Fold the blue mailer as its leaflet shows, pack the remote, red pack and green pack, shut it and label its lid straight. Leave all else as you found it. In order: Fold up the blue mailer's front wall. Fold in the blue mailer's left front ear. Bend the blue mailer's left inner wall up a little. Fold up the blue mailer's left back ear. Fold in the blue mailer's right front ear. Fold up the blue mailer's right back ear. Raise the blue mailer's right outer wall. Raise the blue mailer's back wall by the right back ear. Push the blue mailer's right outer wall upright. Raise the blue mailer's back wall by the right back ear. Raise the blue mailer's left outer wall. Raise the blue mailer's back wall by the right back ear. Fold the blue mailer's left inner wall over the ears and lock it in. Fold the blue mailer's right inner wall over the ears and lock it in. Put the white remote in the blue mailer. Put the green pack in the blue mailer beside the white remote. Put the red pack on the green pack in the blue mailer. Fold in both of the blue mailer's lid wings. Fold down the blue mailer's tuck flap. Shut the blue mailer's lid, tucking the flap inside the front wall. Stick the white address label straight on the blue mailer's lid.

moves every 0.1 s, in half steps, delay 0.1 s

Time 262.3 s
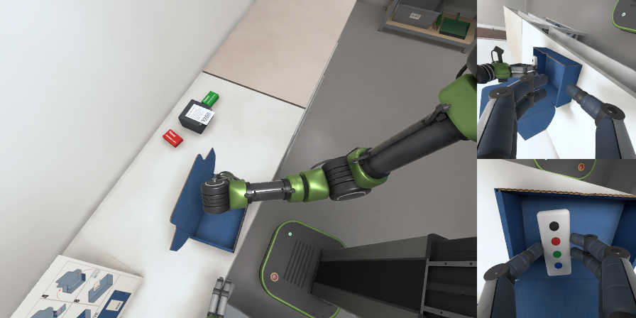C566 R484701302500600495481495402036t500474645i512526646m488526647e566642300 L485684235518556581489583445026t500522646i512479647m488479646e563646206

R460528406507518499500
R475518437504512500500
hold
hold
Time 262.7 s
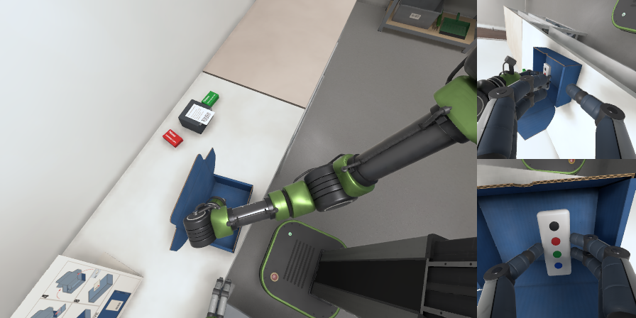C566 R477706287500600500471500404036t500474645i512526646m488526647e554636293 L485684234518556581489583445026t500522646i512479647m488479646e563646206

hold
hold
hold
hold
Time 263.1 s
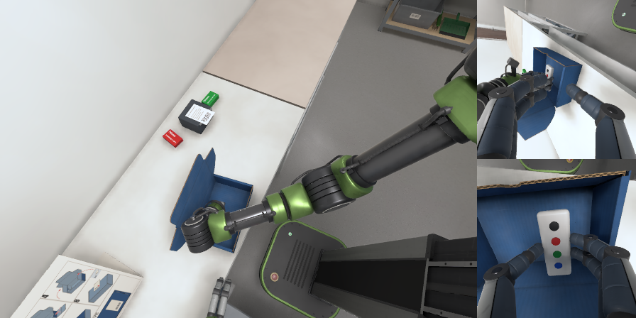C566 R476706285500600500470500405036t500474645i512526646m488526647e553636292 L485684235518556581489583445026t500522646i512479647m488479646e563646206

hold
hold
hold
R503498504
hold
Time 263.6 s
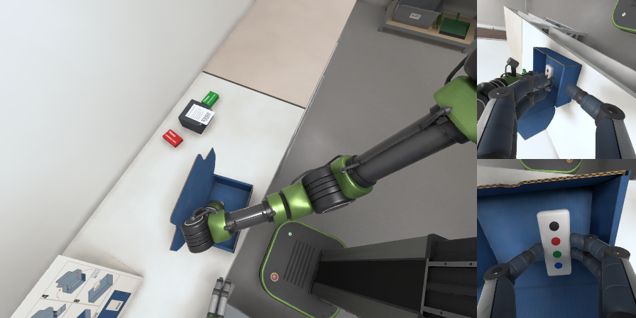C566 R476706285500600499470500405036t500474645i512526646m488526647e553636292 L485684235518556581489583445026t500522646i512479647m488479646e563646206

hold
hold
hold
R503522499
R503544499
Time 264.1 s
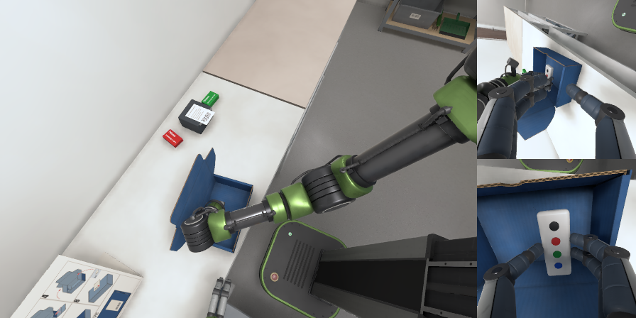C566 R476706285500600499470500405036t500474645i512526646m488526647e553636292 L485684235518556581489583445026t500522646i512479647m488479646e563646206

R503564499
R503568499
R503560499
R503548499
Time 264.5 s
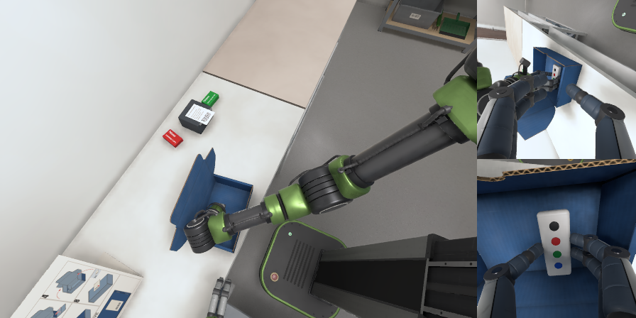C566 R476716285500600500470500405036t500474645i512526646m488526647e551634291 L485684235518556581489583445026t500522646i512479647m488479646e563646206

R502532501
R504520502
R504510502502502501500
hold
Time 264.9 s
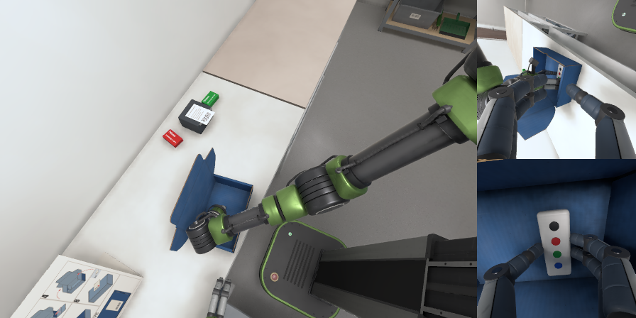C566 R476721285500600500470500405036t500474645i512526646m488526647e548633290 L485684235518556581489583445026t500522646i512479647m488479646e563646206

hold
R502498501500500500500
hold
R502498501
Rt500507498i500494499m500494499 L500498500t500504500i500496500m500496500
Rt500502500i500498500m500498500 L487494491495504504500t500512500i500488500m500487500
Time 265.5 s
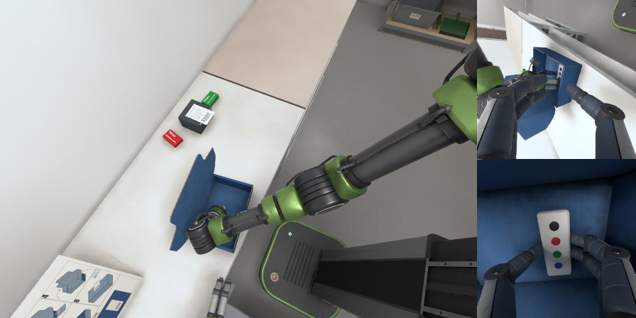C566 R476722285500600500469500405036t500473645i512526646m488526647e548633290 L485684235518556581489583445028t500523646i512478647m488478646e563646206

R502498501499500502500t500499500i500501500m500501500 L472490480490510510500t500520500i500480500m500480500
R502496501t500498500i500502500m500502500 L454486468483518518500t500525500i500475500m500475500
R502490501t500497500i500503500m500503500 L440482460478522524500
R504470500t500496500i500504500m500504500 L432478454474526527500
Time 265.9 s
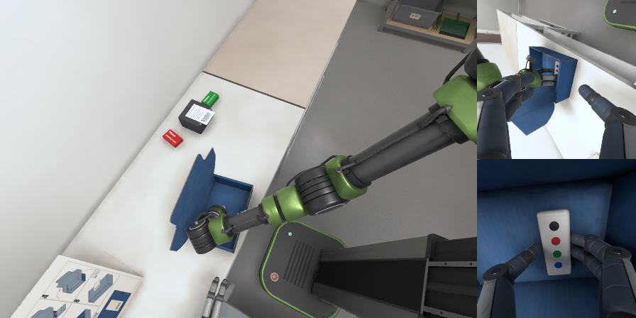C566 R476721285500600500469500405040t500471645i512528647m488528647e548633290 L480683231519561577481579442071t500545646i512457647m488457647e559646205

R504448500t500490500i500510500m500510500 L428476452473526529500
R504422500497498501500t500491500 L426476451470526529500
R505406503495498504500 L426474451470526529500
R511404513489498508500t500497500 L425474450470526529500
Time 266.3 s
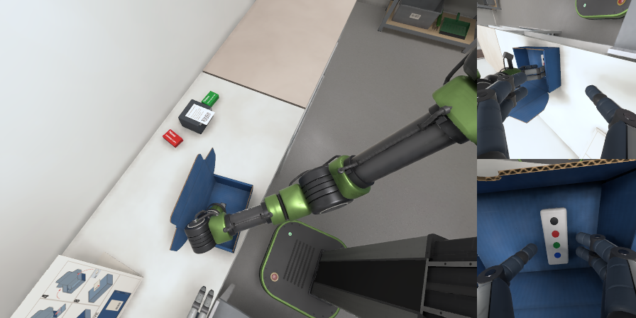C566 R476711285499600499470498405059t500462645i512537647m488537647e553636292 L466679222518576562458563435084t500551646i512450647m488450647e547647204

R522416526484498512500 L427472449471528528500
R543430551478500515500 L426472451470528527500
R565442574473504517500 L426472451470528527500
R585452591469510515500 L426470451469526528500
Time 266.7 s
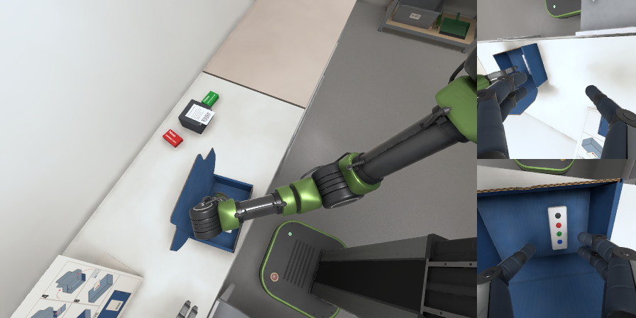C566 R479700289493599490470489405060t500461645i512538647m488538647e561640296 L456676215516586549442548434084t500551646i512450647m488450647e541646204

R596460600469512515500 L426470451469526528500
R602464601470514513500 L426468451469526528500
R606468598471516512500 L426468451470526527500
R608468595472516510500 L425468450470526527500
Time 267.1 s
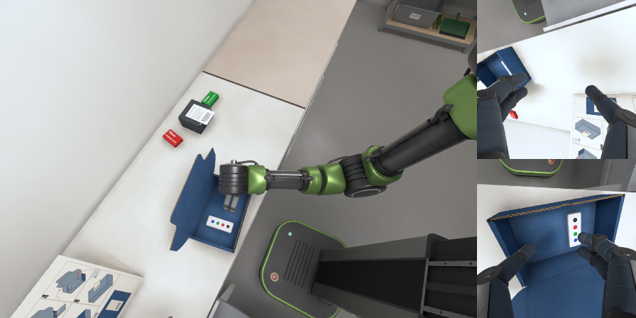C566 R495693306483595473465468412061t500461645i512538647m488538647e585646304 L442671206507595530426525438084t500551646i512450647m488450647e532645204

R611470594473518508500 L425470450468526526500
R612470591475518509500 L425468450468526526500
R613472589476518510500 L428468452468526526500
R615472585478518511500 L428466452468526526500
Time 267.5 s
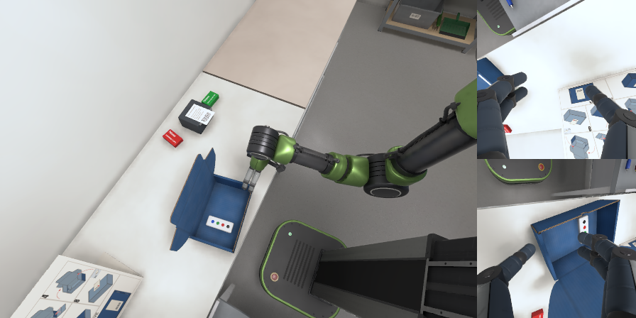C566 R510689319476589462460455420061t500461645i512538647m488538647e597647304 L431667198498599515416507446084t500551646i512450647m488450647e527645203

R613474582478518511500 L432468454468526526500
R603476570481518510500 L437470457471522523500
R588480557485516510500 L447476464476518519500
R560486537 L465482476483512514500
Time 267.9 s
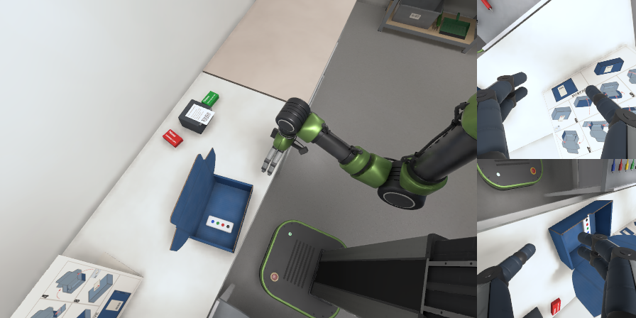C566 R527685331466583455456444430061t500461645i512538647m488538647e607646297 L420663191487599500410488458084t500551646i512450647m488450647e523644203

L482490488
hold
hold
hold
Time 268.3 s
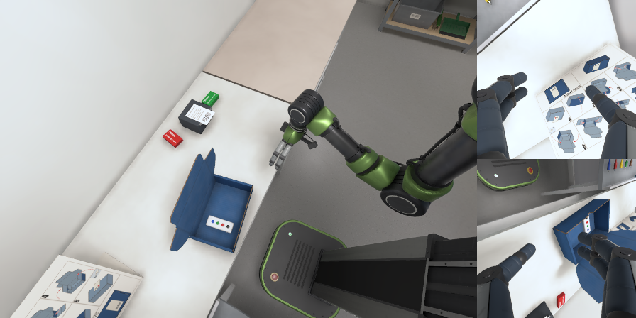C566 R532684335463581454455441433061t500461645i512538647m488538647e608645293 L416661189482598495409481462084t500551646i512450647m488450647e522643203

hold
hold
hold
L504498502
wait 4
B502498495
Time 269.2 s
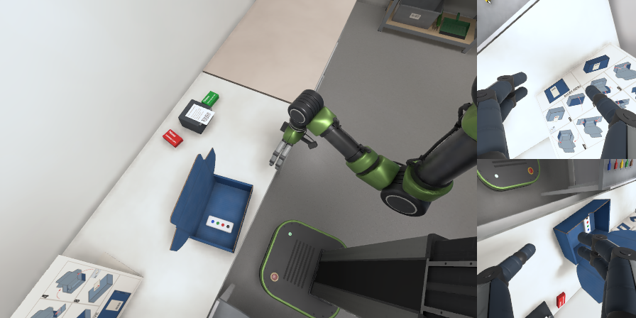C566 R532684335463581454454441433061t500461645i512538647m488538647e608645293 L416661189482598495409481462084t500551646i512450647m488450647e522643203

B506493486
R503500504498500499500 B510487476
B514482466
B518477457
